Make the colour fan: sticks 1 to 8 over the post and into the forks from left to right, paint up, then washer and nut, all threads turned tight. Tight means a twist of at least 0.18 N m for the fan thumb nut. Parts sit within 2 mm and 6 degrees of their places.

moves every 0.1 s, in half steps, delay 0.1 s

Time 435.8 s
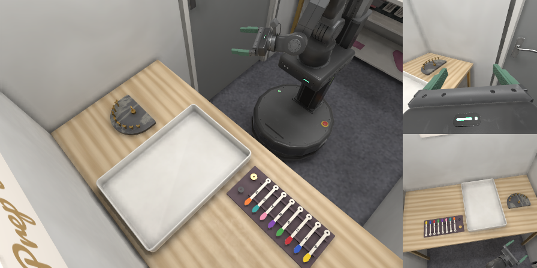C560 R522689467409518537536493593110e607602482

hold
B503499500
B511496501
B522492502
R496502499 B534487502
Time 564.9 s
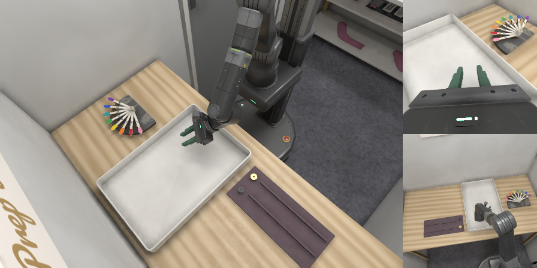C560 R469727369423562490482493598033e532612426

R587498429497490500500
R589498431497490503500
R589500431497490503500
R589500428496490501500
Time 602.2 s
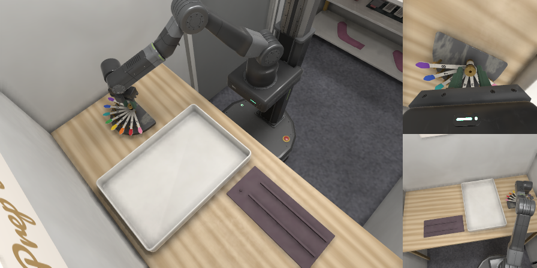C560 R401740427500600500599500488033e480635442

R503498500500388500500
R503498500500388500500
R503498500500388500500
R501498499499388501500
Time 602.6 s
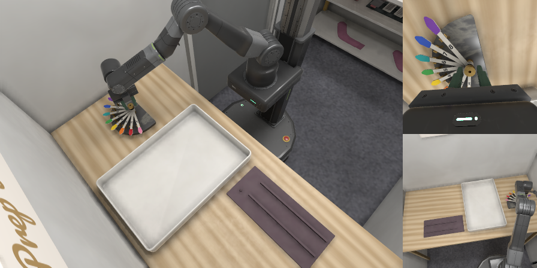C560 R401740427500600500575500566033e480635442

R501498499499396501500
R503498500500434500500
R503498500500476500500
hold
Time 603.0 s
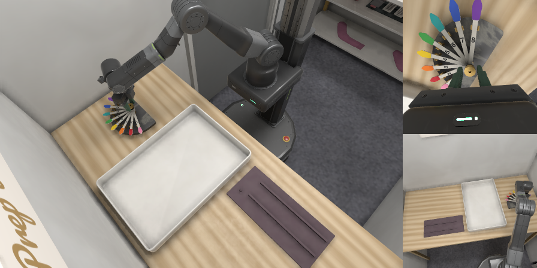C560 R401740427500600500524500597033e480635442

R503498500500500500467
hold
hold
hold
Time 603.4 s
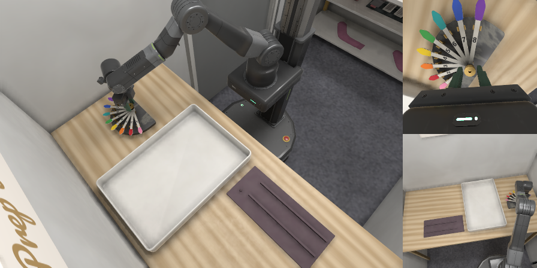C560 R401740427500600500524500597025e480635442

hold
hold
R501498501500508500500
R501498501500546500500
R501498501500588500500
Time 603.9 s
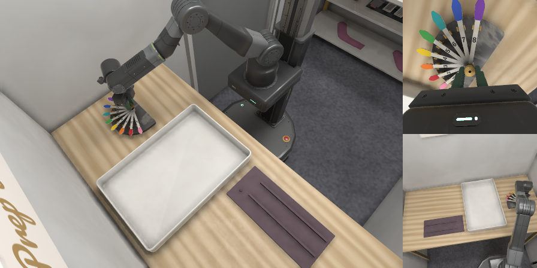C560 R401740427500600500530500595024e480635442

R503498500500608500500
R503498500501612501500
R503498500501612501500
R503498500500612500500
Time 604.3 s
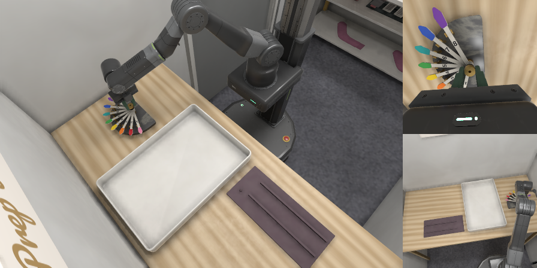C560 R401740427500600500589500546024e480635442

R501498501500612500500
R501498501500612500500
R501498501500612500500
R501498501500614500500
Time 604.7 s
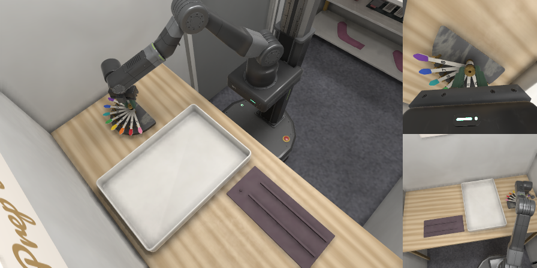C560 R401740427500600500594500465024e480635442

R501498501500614500500
R501498501500612500500
R501498501500612500500
R501498501500612500500
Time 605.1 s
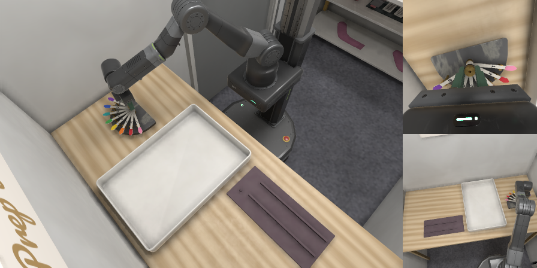C560 R401740427500600500536500407024e480635442

R501498501500612500500
R501498501500612500500
R501498501500612500500
R501498501500612500500
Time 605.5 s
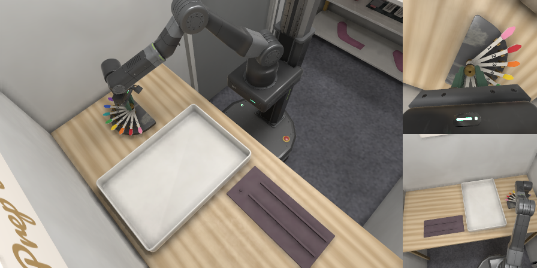C560 R401740427500600500455500411024e480635442

R501498501500612500500
R501498501500612500500
R501498501500612500500
R501498501500612500500
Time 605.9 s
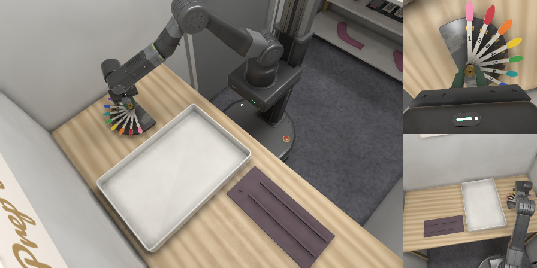C560 R401740427500600500404500473024e480635442

R501498501500612500500
R501498501500612500500
R501498501500612500500
R501498501500606500500
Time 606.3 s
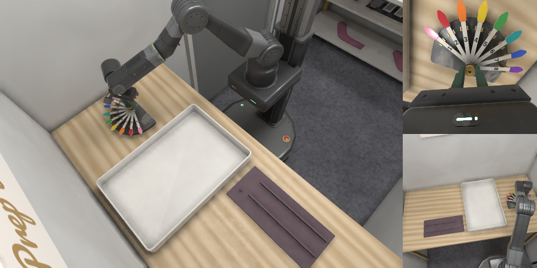C560 R401740427500600500416500554024e480635442

R501498501500566500500
R501498501500524500500
hold
hold
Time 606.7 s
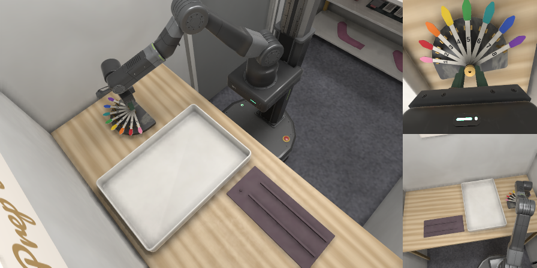C560 R401740427500600500444500583024e480635442

R501498501500500500510
R501498501500500500509
hold
hold
R503498500500490500500
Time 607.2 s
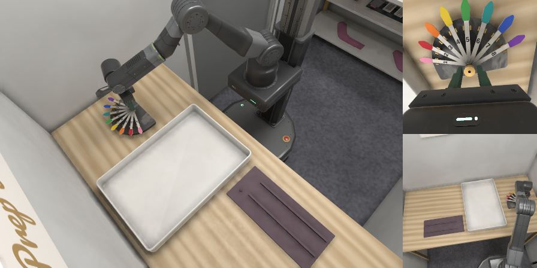C560 R401740427500600500444500583033e480635442

R503498500500452500500
R503498500500412500500
R503498500500392500500
R503498500500388500500
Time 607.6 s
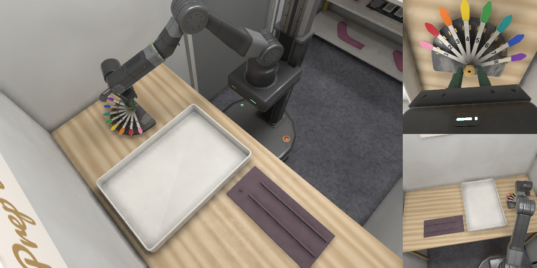C560 R401740427500600500409500541033e480635442

R503498500500388500500
R503498500500388500500
R503498500500388500500
R501498499500388500500
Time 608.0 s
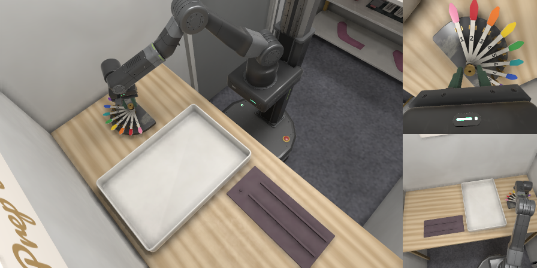C560 R401740427500600500408500460033e480635442

R501498499500388500500
R503498500500388500500
R503498500500388500500
R503498500500388500500
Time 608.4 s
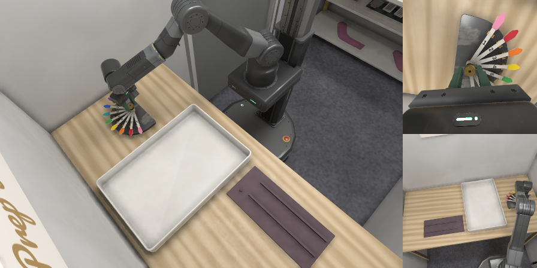C560 R401740427500600500468500405033e480635442

R503498500500388500500
R503498500500388500500
R503498500500388500500
R503498500500388500500
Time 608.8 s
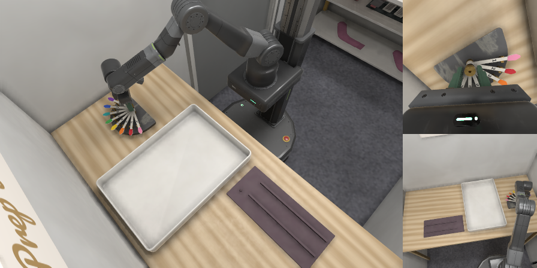C560 R401740427500600500549500413033e480635442

R503498500500388500500
R503498500500388500500
R501498501500388500500
R501498501500388500500
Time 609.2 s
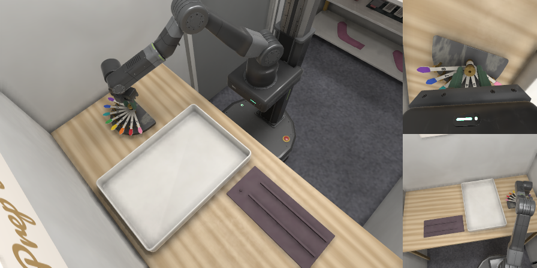C560 R401740427500600500598500478033e480635442

R503498500500388500500
R501498499500388500500
R501498499500388500500
R503498500499388501500
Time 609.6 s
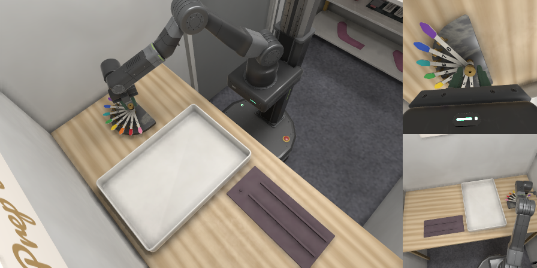C560 R401740427501600500582499558033e480636442

R503498500499388501500
R503496500500396500500
R503498500500434500500
hold
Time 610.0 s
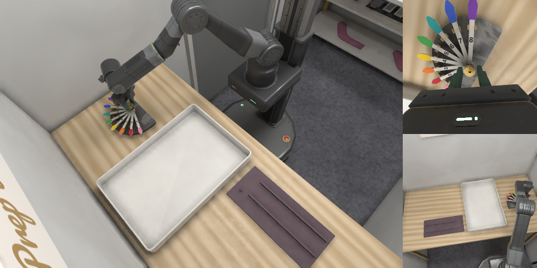C560 R401740427500600500525500597033e480635442

hold
R503498500500500500467
hold
hold
hold
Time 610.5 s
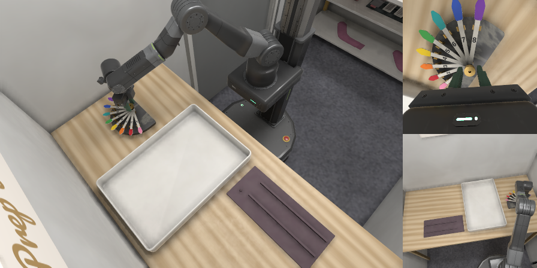C560 R401740427500600500524500597033e480635442

hold
hold
R503498500501508501500
R503498500501546501500
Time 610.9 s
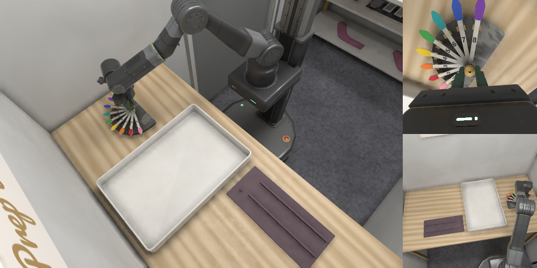C560 R401740427500600500526500597024e480635442

R503498500500588500500
R501498501500608500500
R501498501500612500500
R503498500500612500500
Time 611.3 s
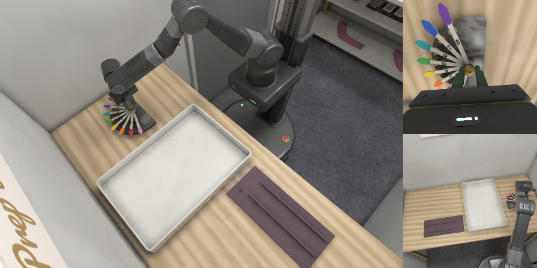C560 R401740427500600500584500555024e480635442

R503498500500612500500
R503498500500612500500
R501498501500612500500
R501498501500612500500
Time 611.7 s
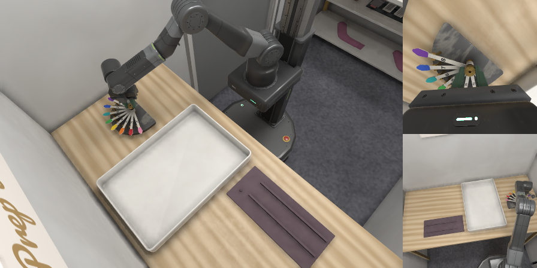C560 R401740427500600500597500474024e480635442

R501498501500612500500
R501498501500612500500
R501498501500612500500
R501498501501612499500
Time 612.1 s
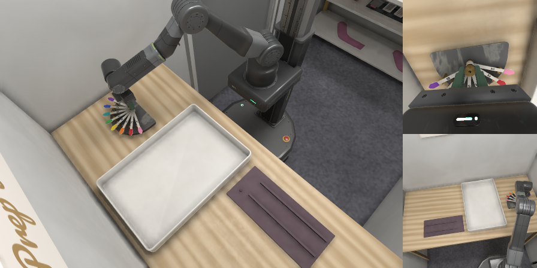C560 R401741427500600500546500411024e480635442

R501498501501612499500
R501498501500612500500
R501498501501612501500
R501498501501612501500
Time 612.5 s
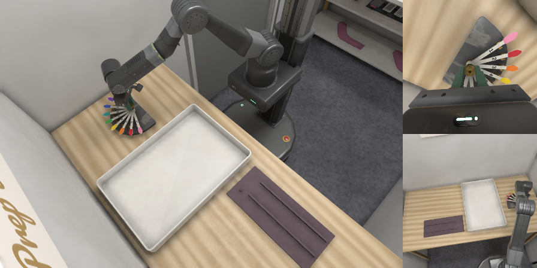C560 R401741427500600500465500406024e480635442

R501498501500614500500
R501498501500614500500
R501498501500612500500
R501498501500612500500
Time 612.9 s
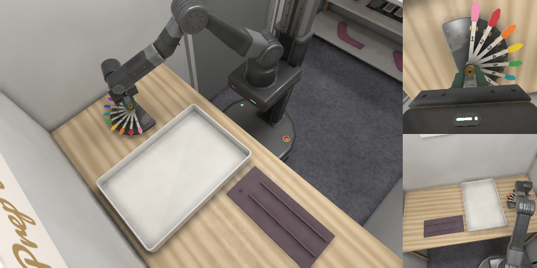C560 R401741427500600500407500464024e480635442

R501498501501612499500
R501498501501612499500
R501498501500612500500
R501498501500612500500
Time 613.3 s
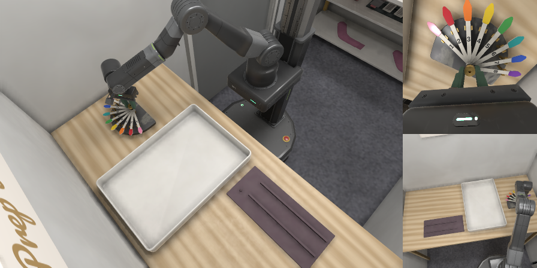C560 R401741427500600500411500545024e480635442

R501498501500604500500
R501498501500566500500
hold
R501498501500504500500
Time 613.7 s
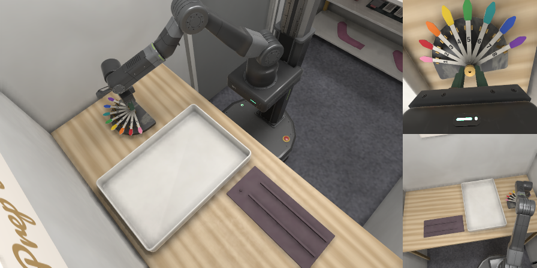C560 R401741427500600499443500582024e480635442

hold
hold
R501498501500498500510
R501498501500498500509
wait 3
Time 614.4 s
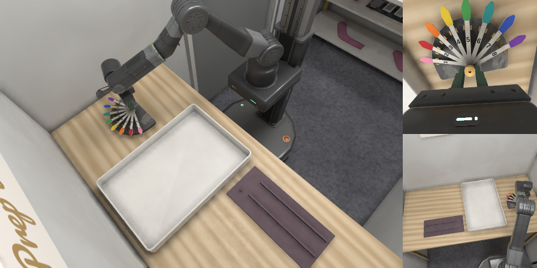C560 R401741427500600500444500583031e480635442

hold
R504498499500492500500
R504498499500454500500
R503498500500412500500
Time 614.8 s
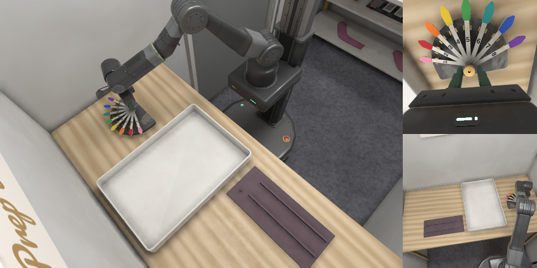C560 R401741427500600500438501579033e480635442

R501498501500392500500
R503498500500388500500
R503498500500388500500
R501498499500388500500
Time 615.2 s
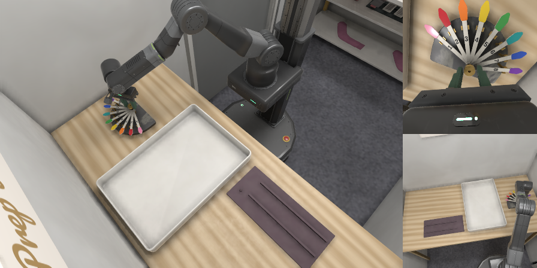C560 R401741427501600500401501511033e480635442

R501498499499388501500
R503498500499388501500
R503498500500388500500
R503498500500388500500
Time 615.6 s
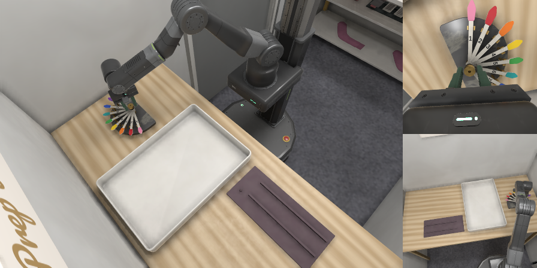C560 R401741427500600500425500434033e480635442

R503498500500388500500
R503498500500388500500
R503498500500388500500
R503498500500388500500
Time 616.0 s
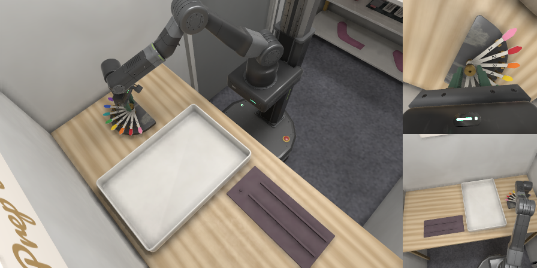C560 R401741427500600500499500400033e480635442

R501498501500388500500
R503498500500388500500
R503498500500388500500
R503498500500388500500
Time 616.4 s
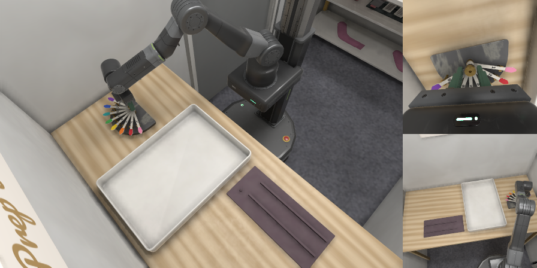C560 R401741427500600500574500432033e480635442

R501498499500388500500
R501498499499388501500
R503498500499388501500
R501498501500388500500
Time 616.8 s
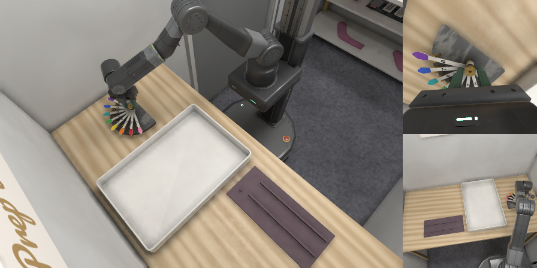C560 R401741427500600500600500509033e480635442

R503498500500388500500
R503498500500388500500
R503496500499388501500
R503498500499396501500
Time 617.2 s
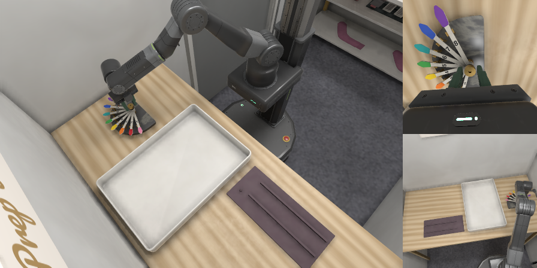C560 R401741427500600500560500580033e480635442

R503498500500434500500
R503498500500476500500
hold
R501498501500500500467
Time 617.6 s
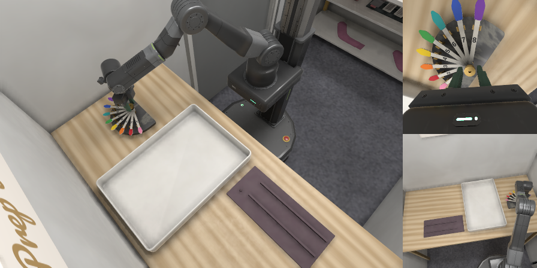C560 R401741427500600500524500597033e480635442

hold
hold
hold
R503498500
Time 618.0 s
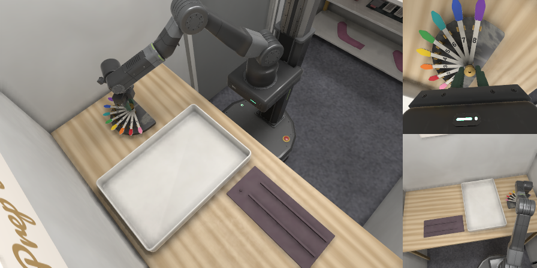C560 R401741427501600500524500597024e480635442

hold
R503498500501508501500
R503498500501544501500
R503498500500584500500
R503498500500604500500
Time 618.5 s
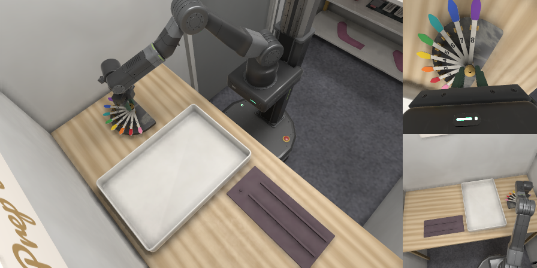C560 R401741427500600500545500589024e480635442

R503498500500606500500
R503498500500608500500
R503498500500608500500
R501498499500608500500
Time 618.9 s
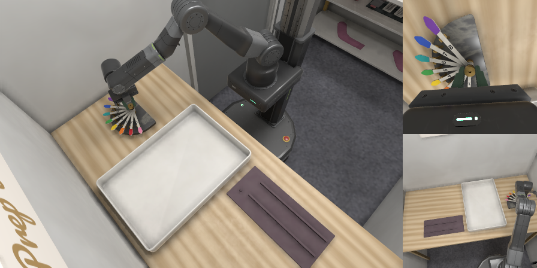C560 R401741427500600500595500530024e480635442

R501498499500606500500
R501498499500606500500
R501498499500608500500
R501498499500608500500
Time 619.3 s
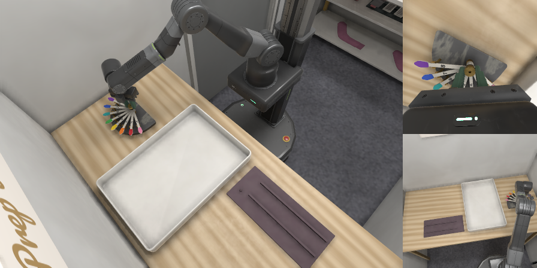C560 R401741427500600500588500453024e480635442

R500498500500606500500
R500498500500606500500
R500498500500608500500
R500498500500608500500
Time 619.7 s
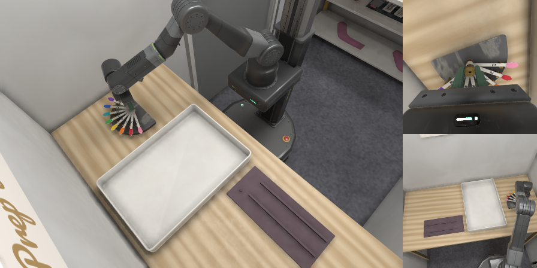C560 R401741427500600500528500404024e480635442

R500498500500608500500
R500498500500608500500
R500498500500608500500
R500498500500606500500
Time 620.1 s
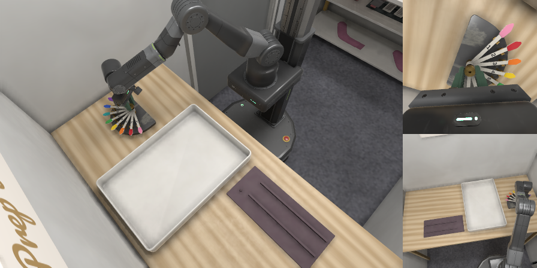C560 R401741427500600500450500413024e480635442

R501498501500606500500
R501498501500608500500
R501498501500606500500
R501498501501592499500
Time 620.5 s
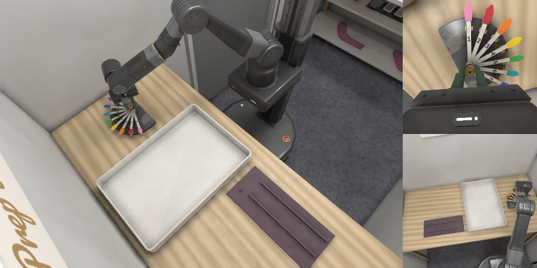C560 R401741426500600500403500475024e480635442

R501498501501580499500
R501498501500574500500
R501498501500572500500
R501498501500572500500
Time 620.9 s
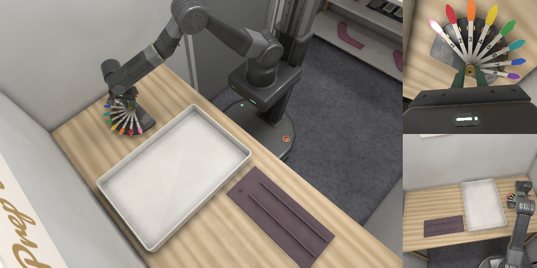C560 R401741427500600500405500532026e480636442

R500498500501568501500
R500498500501544501500
hold
hold
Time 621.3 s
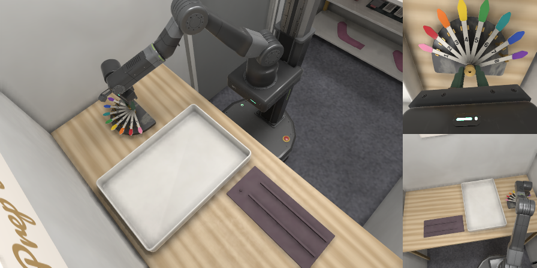C560 R401741427500600500425500566026e480636441

hold
R501498501499498501516
hold
hold
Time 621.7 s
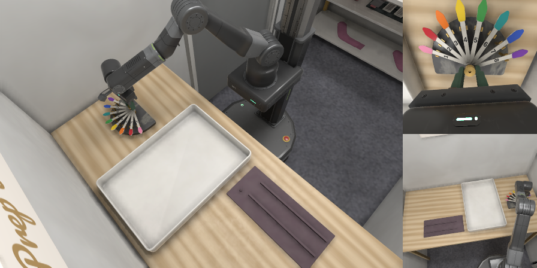C560 R401741427500600500425500566028e480635442

hold
hold
R503498500500500500500
R504484499
R506458500497500500500
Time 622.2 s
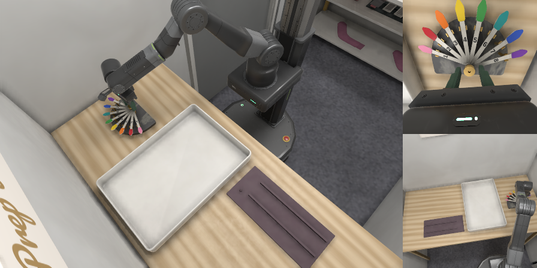C560 R401740427500600500425500566041e480635442

R510444502489496502500
R517446503476492503500
R521456505469492505500
R524464505466492507500
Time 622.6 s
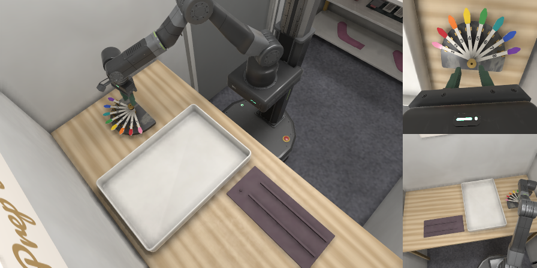C560 R404729427498599485422508562041e486627448

R528468507466494510500
R531468507466496513500
R534468507468498516500
R535470508468500519500
